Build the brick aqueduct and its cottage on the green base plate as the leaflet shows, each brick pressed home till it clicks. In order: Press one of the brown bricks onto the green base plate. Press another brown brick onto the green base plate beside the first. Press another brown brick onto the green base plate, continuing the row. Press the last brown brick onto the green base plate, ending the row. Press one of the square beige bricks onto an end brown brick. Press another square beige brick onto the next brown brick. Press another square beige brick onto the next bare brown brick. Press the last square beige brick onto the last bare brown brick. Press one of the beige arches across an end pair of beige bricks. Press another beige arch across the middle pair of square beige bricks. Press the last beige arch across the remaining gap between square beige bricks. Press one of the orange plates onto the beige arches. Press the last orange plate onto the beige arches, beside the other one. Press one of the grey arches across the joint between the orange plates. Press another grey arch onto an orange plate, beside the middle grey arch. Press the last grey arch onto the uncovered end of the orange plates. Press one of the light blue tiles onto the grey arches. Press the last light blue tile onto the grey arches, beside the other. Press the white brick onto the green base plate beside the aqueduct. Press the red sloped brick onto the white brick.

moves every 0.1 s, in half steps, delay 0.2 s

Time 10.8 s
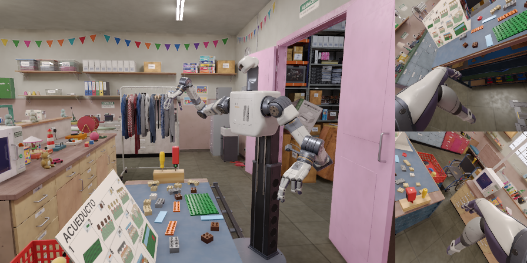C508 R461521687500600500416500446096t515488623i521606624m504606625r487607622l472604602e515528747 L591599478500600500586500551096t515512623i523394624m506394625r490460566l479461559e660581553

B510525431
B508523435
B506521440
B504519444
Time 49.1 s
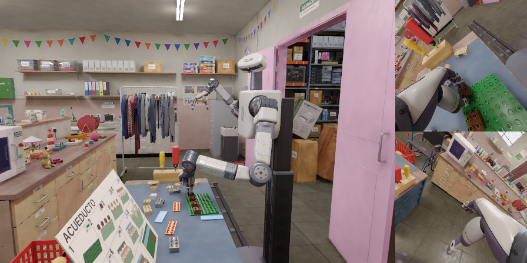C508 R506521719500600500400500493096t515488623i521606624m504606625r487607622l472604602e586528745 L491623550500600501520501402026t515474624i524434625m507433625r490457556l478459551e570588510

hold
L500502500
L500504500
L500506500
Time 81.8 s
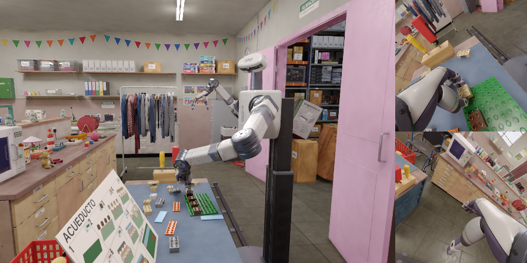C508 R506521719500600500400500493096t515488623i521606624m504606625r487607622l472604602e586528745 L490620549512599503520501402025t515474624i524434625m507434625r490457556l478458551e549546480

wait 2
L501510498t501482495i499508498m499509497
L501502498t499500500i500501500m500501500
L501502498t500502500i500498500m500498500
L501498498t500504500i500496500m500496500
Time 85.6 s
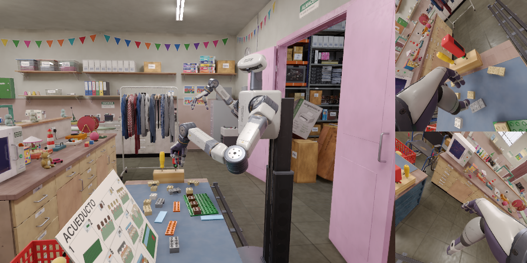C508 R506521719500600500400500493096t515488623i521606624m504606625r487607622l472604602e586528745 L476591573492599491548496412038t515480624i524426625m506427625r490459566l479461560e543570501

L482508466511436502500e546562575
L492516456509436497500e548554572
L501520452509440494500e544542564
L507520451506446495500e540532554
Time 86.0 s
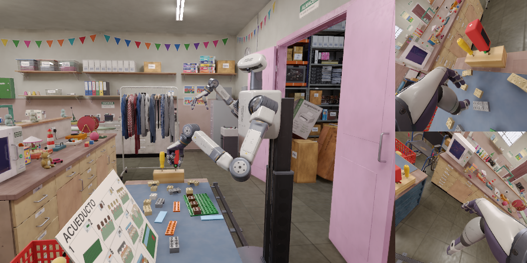C508 R506521719500600500400500493096t515488623i521606624m504606625r487607622l472604602e586528745 L471591570492600495582504443038t515480624i524426625m506427625r490459566l479461560e552585517

L512522455505456493500e534526545
L512518465503466495500e528518534
L509512477502478497500e517510521
L505506489499488497500
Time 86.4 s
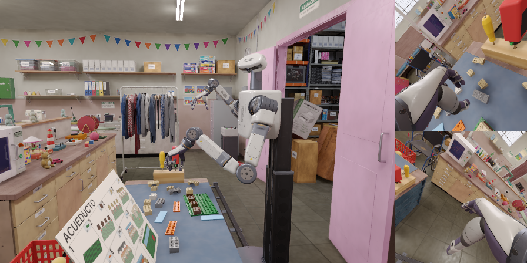C508 R506521719500600500400500493096t515488623i521606624m504606625r487607622l472604602e586528745 L472596560498600499598502479038t515480624i524426625m506427625r490459566l479461560e561593529

hold
hold
hold
hold
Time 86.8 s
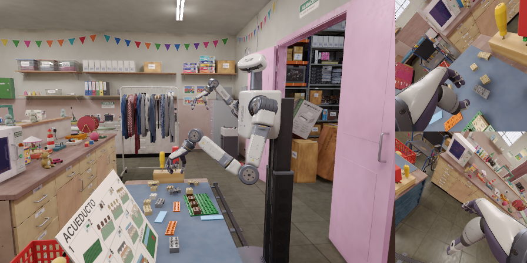C508 R506521719500600500400500493096t515488623i521606624m504606625r487607622l472604602e586528745 L474598557500600500600500491038t515480624i524426625m506427625r490459566l479461560e563594532

L499484502t500502500i499498500m500498500e488492482
L498470503e477486470
L489482512e477488484
L481506528
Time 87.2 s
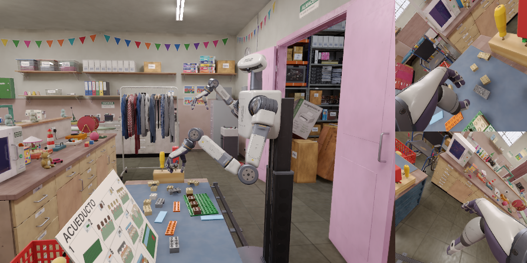C508 R506521719500600500400500493096t515488623i521606624m504606625r487607622l472604602e586528745 L474595557500600500600500490040t515480624i524426625m506426625r490459566l479461560e562593531

L471530543e482496509
L466548554e483496503
L463562554e482494498
L465568551502502501500e484494499
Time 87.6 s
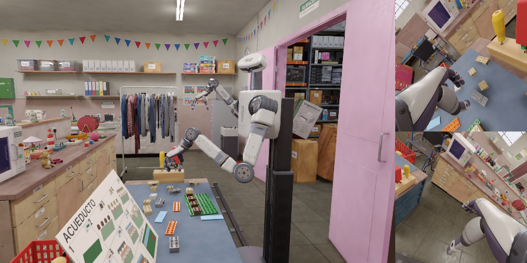C508 R506521719500600500400500493096t515488623i521606624m504606625r487607622l472604602e586528745 L469598564501600500600499490042t515481624i523425625m506425625r490459566l479461560e557592530

L475566536e497500505
L487558523e508504510
L495548511
L499534504
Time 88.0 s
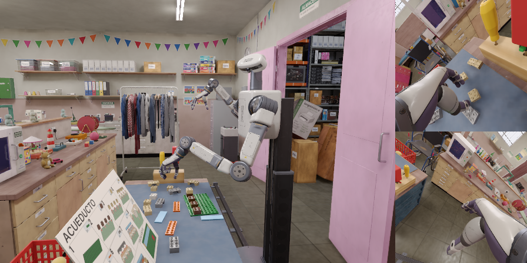C508 R506521719500600500400500493096t515488623i521606624m504606625r487607622l472604602e586528745 L463612573500600500599500489042t515481624i523425625m506425625r490459566l479461560e554591531

L500518500
hold
hold
hold
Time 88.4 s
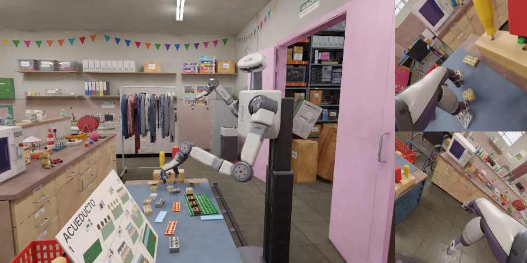C508 R506521719500600500400500493096t515488623i521606624m504606625r487607622l472604602e586528745 L462618574500600500599500489042t515481624i523425625m506425625r490459566l479461560e556591532

hold
hold
L499498497
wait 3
L499516497
L499532494
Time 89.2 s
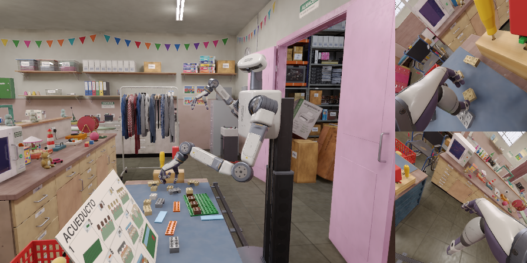C508 R506521719500600500400500493096t515488623i521606624m504606625r487607622l472604602e586528745 L462618574500600500599500489042t515481624i523425625m506425625r490459566l479461560e556591531

L499538494t500495500i500502500m500502500r500500499
L499532497t500498500r500501500
L500518500499498502500t500494500i500502500m500503500r500500499l500500499
Lt500501500i500499500m499500500r500500501l501500500
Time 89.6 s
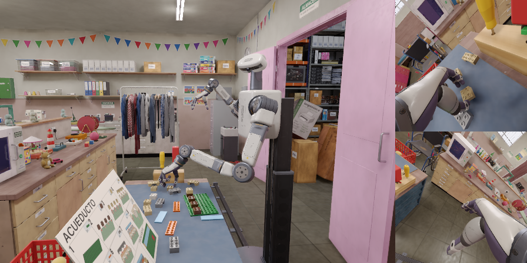C508 R506521719500600500400500493096t515488623i521606624m504606625r487607622l472604602e586528745 L462623573500600500599500489041t515481624i523425625m506425625r490459566l479461560e557592531

L500500500500500500500i501500500m500500501
L500500500t500497500i500504500m500505500l500500501
Lt500496500i500504500
Li500504500m500506499
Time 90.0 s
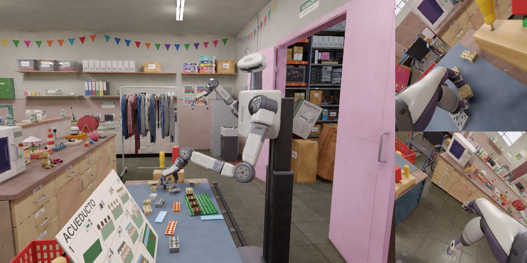C508 R506521719500600500400500493096t515488623i521606624m504606625r487607622l472604602e586528745 L462625573500600500599500490037t515479624i523426625m506427625r490460566l479461559e558592532

Lt500497500i500504500m500505500
Lt500502500m501500500
Li500504500m500499500
Lt500494499i500501500m500504499r500500499l500500499
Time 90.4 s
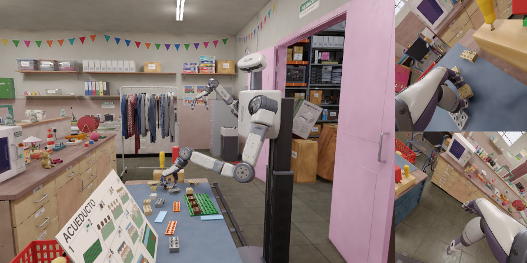C508 R506521719500600500400500493096t515488623i521606624m504606625r487607622l472604602e586528745 L462625573500600500599500490030t515476624i524431625m506432625r490460567l479461560e558592532

Lt501481496i499505499m499509497r500500497l500500497
Lt503472492i499510497m499514495l501500497
Lt503472490i498512496m499514494r500500497
Lt502472490i498514496m499515494r500500497l501499497
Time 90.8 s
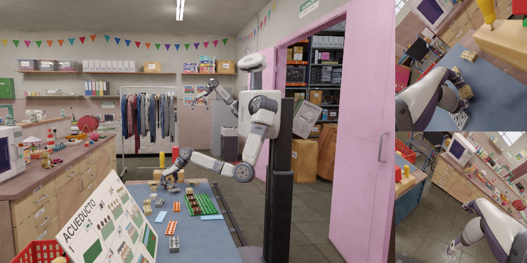C508 R506521719500600500400500493096t515488623i521606624m504606625r487607622l472604602e586528745 L462625573500600500599500490028t515475624i524432625m506433625r490460565l478461559e558592532

Lr500500497
Lt502473491i499514496r500500497
Lr500500497l500500498
hold
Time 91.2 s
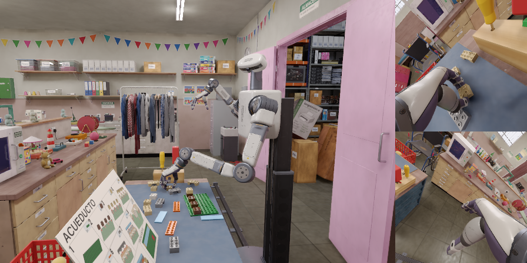C508 R506521719500600500400500493096t515488623i521606624m504606625r487607622l472604602e586528745 L462625573500600500599500490026t515473624i523432625m505433625r490460561l479460555e558592532

L500498500r500499497l500500498
L501480498
L503458495500498500500
L515450481500494500500r499499499l500499499
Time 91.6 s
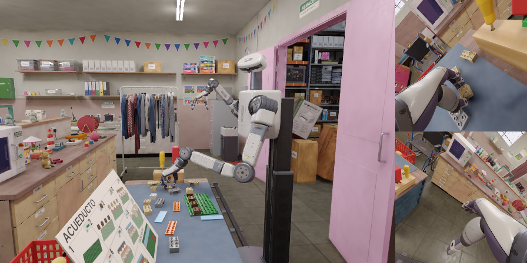C508 R506521719500600500400500493096t515488623i521606624m504606625r487607622l472604602e586528745 L462625573500600500599500490026t515474624i523432625m505433625r491459558l479460553e558592532

L529454464500492500500
L546464444500488500500
L556472429500486500500r500499499l500499499
L562478424500488500500
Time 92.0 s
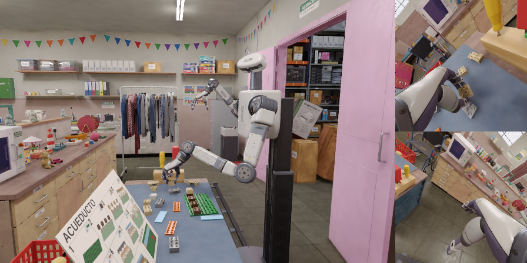C508 R506521719500600500400500493096t515488623i521606624m504606625r487607622l472604602e586528745 L466615567499600500600501494026t515474624i524432625m505433625r490458557l478459552e559592529

L564480420498488499500
L564482420498486499500
L563484422500486500500
L560492427500488500500
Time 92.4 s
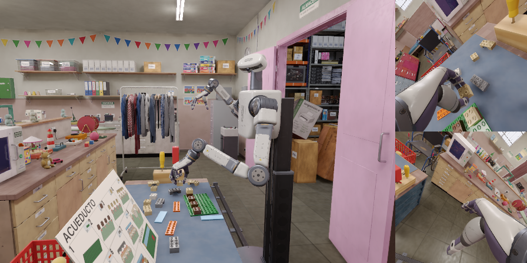C508 R506521719500600500400500493096t515488623i521606624m504606625r487607622l472604602e586528745 L480610551499600500600501504026t515474624i524432625m505433625r490458556l478458551e572592519

L552502434498488499500
L539518449498490499500
L525530466500492500500
L513534485t501473491m500515494r500499500
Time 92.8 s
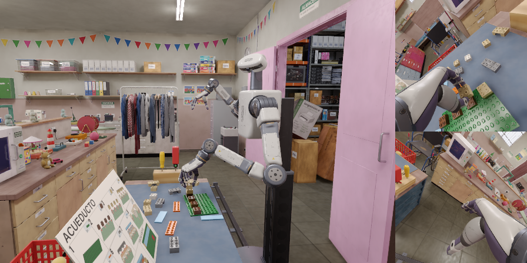C508 R506521719500600500400500493096t515488623i521606624m504606625r487607622l472604602e586528745 L492609536499600499599501514026t515474624i524432625m505433625r490458556l478458551e587589510

L505532496
L500520500
L500510500
hold
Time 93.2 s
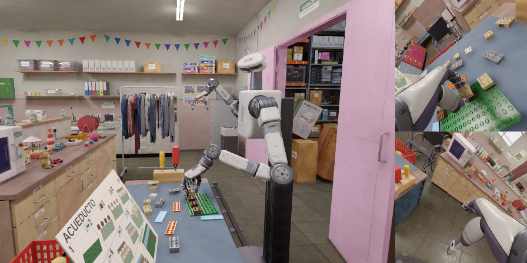C508 R506521719500600500400500493096t515488623i521606624m504606625r487607622l472604602e586528745 L494616533499600499599501516026t515474624i524433625m506433625r490457556l478458551e594588509

L500502500
hold
hold
hold
L500502500500496500500
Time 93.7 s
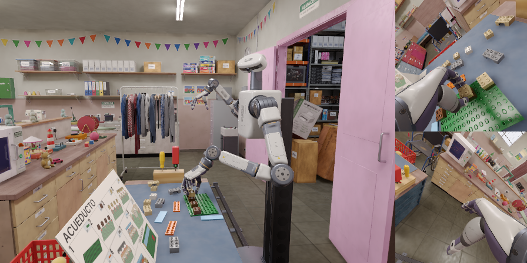C508 R506521719500600500400500493096t515488623i521606624m504606625r487607622l472604602e586528745 L494617533499600499599501516026t515474624i524433625m506433625r490457556l478458551e595588509

L501506498500494500500
L501508498
L500508500
L500508500
L500508500e501498496
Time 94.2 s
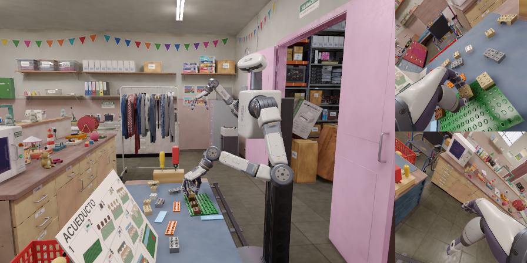C508 R506521719500600500400500493096t515488623i521606624m504606625r487607622l472604602e586528745 L494617533499600499598501519026t515474624i524433625m506433625r490457556l478458551e595589510

L500508500
hold
hold
L500514500t503470489i498515495m500517493
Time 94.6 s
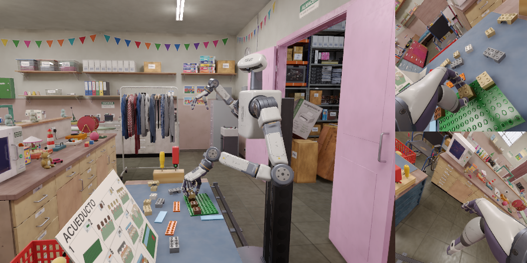C508 R506521719500600500400500493096t515488623i521606624m504606625r487607622l472604602e586528745 L494618533499600499598502519026t514474624i524433625m506433625r490457556l478458551e595589510

L500520500t503468488i498516495
L500522500
L500520500m499517493
L500520500
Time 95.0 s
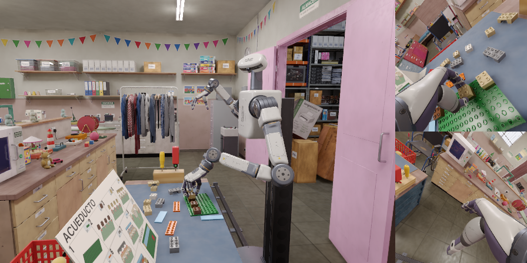C508 R506521719500600500400500493096t515488623i521606624m504606625r487607622l472604602e586528745 L494619533498600499598502519025t514474624i523433625m507433625r490457556l478458551e596589510

Lt504467487
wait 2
L500510500t502483495i499508498m499509497
L500502500t500500501i500501500m500501500
L500502500t500502500i500498500m500498500
L500498500t500504500i500496500m500496500
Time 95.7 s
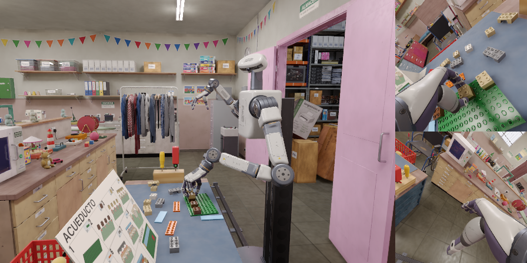C508 R507521720500600500400500493096t515488623i521606624m504606625r487607622l472604602e586528745 L494619533498600499598502519026t514474624i523433625m506433625r490457556l478458551e595589510

L502480501t500505499i500493500m500494500r500501502l500501501
L495460504t500502500i500497500m500498500r500500503
L476454517500504500500t501504500i500496500m500496500r500502506l501502505
L454462532500506500500m500497500r500501504l501501504
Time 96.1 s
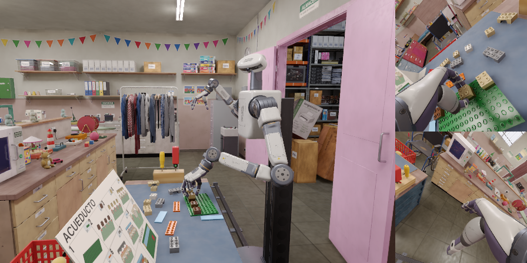C508 R506521719500600500400500493096t515488623i521606624m504606625r487607622l472604602e586528745 L494618533499600499598501519034t514478624i523429625m506429625r490457556l478458551e595589510

L433476549501508498500t501502500r500500503
L421488560501510498500r500500502l500500502
L415494563500510500500
L413496564500510500500r500500502l500500502
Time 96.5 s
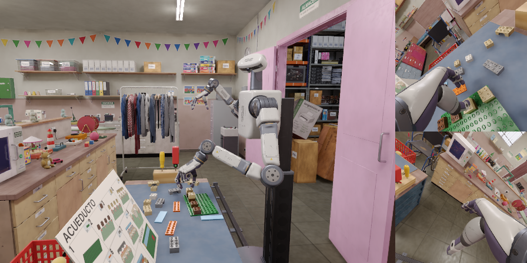C508 R506521719500600500400500493096t515488623i521606624m504606625r487607622l472604602e586528745 L486610539499600500599501515042t515482624i523425625m506425625r490458562l479460555e582590512

L413498564500510500500r500500502l500500502
L412498566500510500500
L414498565500510500500r500501501
L415498563502510501500l501500501e420476542
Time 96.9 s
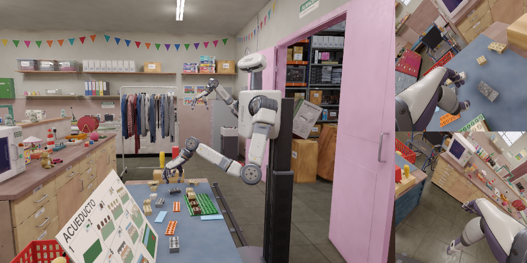C508 R506521719500600500400500493096t515488623i521606624m504606625r487607622l472604602e586528745 L467609553500600500600500508042t515482624i523425625m506425625r490458564l478460558e562591522

L419504561502510501500r500501501e422466522
L427512554502508501500e427460508
L443528541502506501500l500501501e446466502
L459540528502506501500e465474498
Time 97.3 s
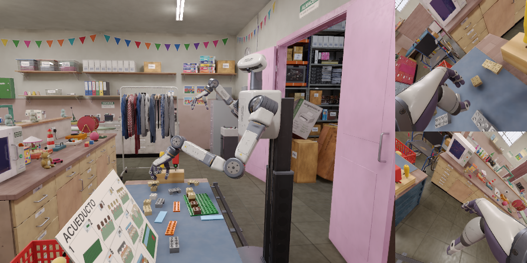C508 R506521719500600500400500493096t515488623i521606624m504606625r487607622l472604602e586528745 L449609566501600500600499500042t515482624i523425625m506425625r490459565l479460559e544585530

L480540515e482484490
L493532503e497494491
L501520498
hold
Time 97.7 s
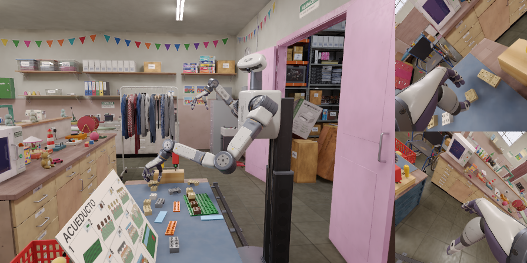C508 R506521719500600500400500493096t515488623i521606624m504606625r487607622l472604602e586528745 L440616573501600500600499496042t515482624i523425625m506425625r490460566l479461560e535579530

hold
hold
L503516499500502500500
L504530501499502502500i500499500
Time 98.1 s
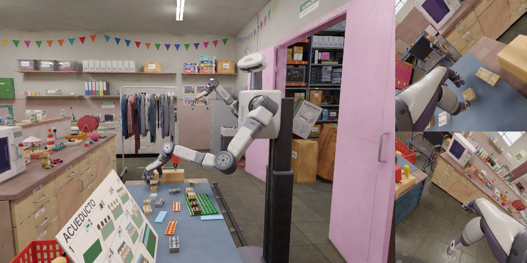C508 R506521719500600500400500493096t515488623i521606624m504606625r487607622l472604602e586528745 L440618573500600500600500496042t515482624i523425625m506425625r490460566l479461560e535579530

L503536499t500495500i500502500m500503500l500500499
L502530501t500498500m500502500
L500520500t500494499i500503500m500503499r500500499
Lt500501500i500499500m499500500r499500500
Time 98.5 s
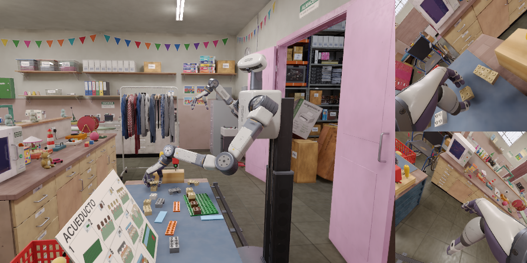C508 R506521719500600500400500493096t515488623i521606624m504606625r487607622l472604602e586528745 L440623573500600500600500495041t515481624i523425625m506425625r490460566l479461560e537580530

Li500500501m500499500l500500501
Lt500498501i500504501m500504501r500500501
Li500505500
Lt500496500i500507499m500505500
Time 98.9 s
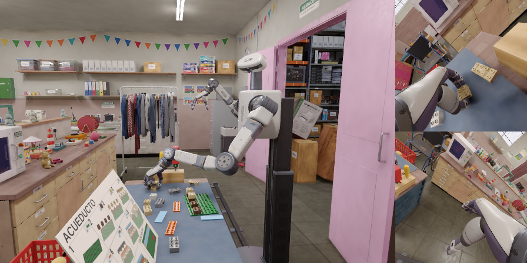C508 R506521719500600500400500493096t515488623i521606624m504606625r487607622l472604602e586528745 L440626573500600500600500495037t515479624i524426625m506427625r490460566l478461559e537581531

Lt500495500i500507500m500506500
Lt499500500i500505500m500506500
Lt500495499i500502499m500502499l501500499
Lt501483496i499506498m500506497r500500497l501499498
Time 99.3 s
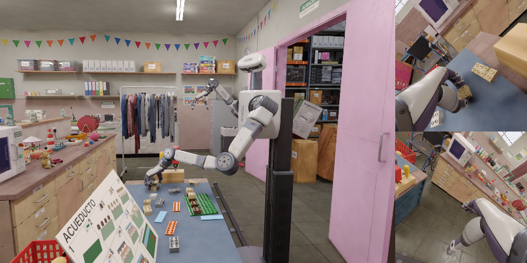C508 R506521719500600500400500493096t515488623i521606624m504606625r487607622l472604602e586528745 L440625573500600500600500495029t515476625i524432626m506432626r490460566l478461560e537581531

Lt503472491i499510496m499510495l501500497
Lt503471490i498512496m499512495r500500497l501500497
Lt503471490i498514495m499514494r500500497l501500497
Lr500500497
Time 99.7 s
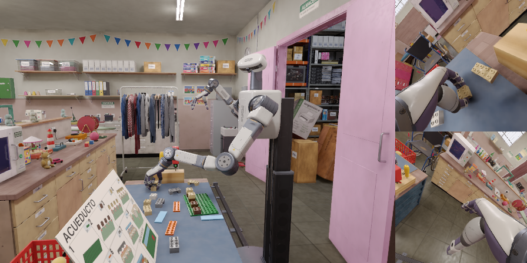C508 R506521719500600500400500493096t515488623i521606624m504606625r487607622l472604602e586528745 L440625573500600500600500495027t515475624i524433625m506433625r490460564l479461558e537581531

Li498515496r500500497l500500498
Lr500500497l500500498
L500496500
L501480498r500499497l500499498
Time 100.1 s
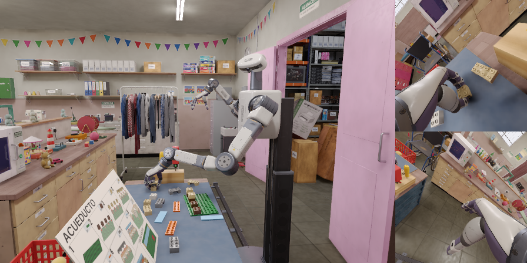C508 R506521719500600500400500493096t515488623i521606624m504606625r487607622l472604602e586528745 L440625573500600500600500495026t515474624i523433625m506433625r490460561l479461555e537581531

L506464495
L522464479498496499500
L542472461498494499500t502472490r499499499l500499499
L560478441500492500500
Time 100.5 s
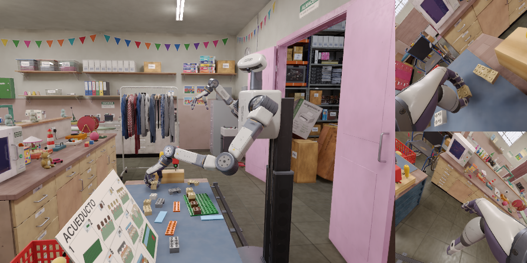C508 R506521719500600500400500493096t515488623i521606624m504606625r487607622l472604602e586528745 L441622572499600500600501495026t515474624i523433625m506433625r490459558l479460553e537581529

L572482430501492498500
L578482425501492498500r500499499l500499499
L577482427500492500500e569500428
L577482427498490499500e570492429
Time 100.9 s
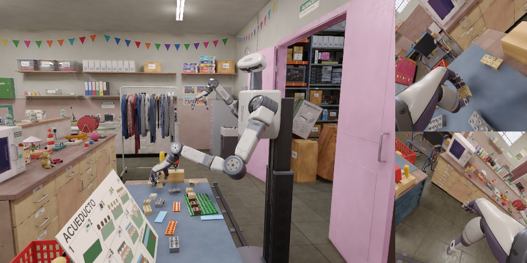C508 R506521719500600500400500493096t515488623i521606624m504606625r487607622l472604602e586528745 L452616561500600499600500501026t515474624i523433625m506433625r490458557l478459552e547583519

L578484425499490497500
L577484427501492498500i500508498m500516494r500499499
L576482424500492500500
L576482424500490500500
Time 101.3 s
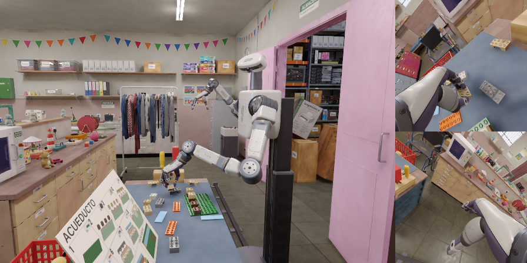C508 R506521719500600500400500493096t515488623i521606624m504606625r487607622l472604602e586528745 L469612546500600499600500507022t515472624i522438624m505432625r490458556l478458551e562582504

L576484428498490499500
L571490432499492497500t501475491i499508497m500518492
L566500436501492498500
L551516450500494500500
